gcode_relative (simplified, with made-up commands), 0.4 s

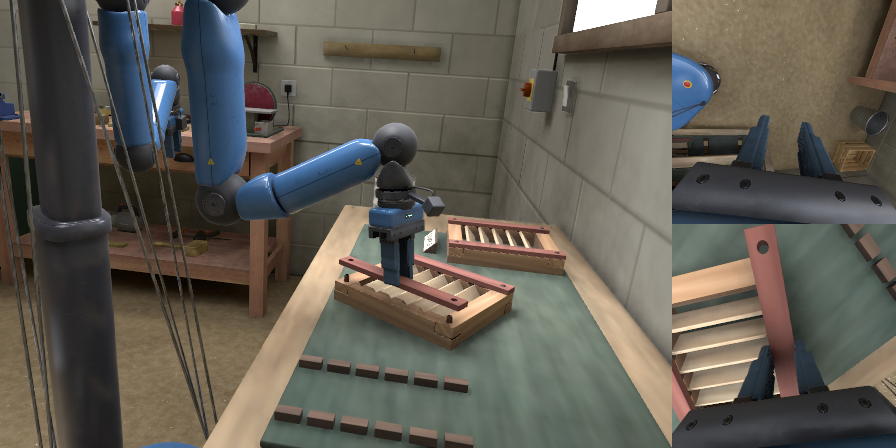R 279 -479 1035, 2 -14 -99, -99 -10 0, 28. L 314 503 1091, 16 20 -97, 76 60 25, 37. Base. Camera -377 -1051 1388, 63 72 -30, 76 -65 6

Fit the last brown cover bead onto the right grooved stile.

T1 G91 G1 X-0.4 Y6.1 Z-13.0 A-0.1 B-0.1 C0.9 S0.2
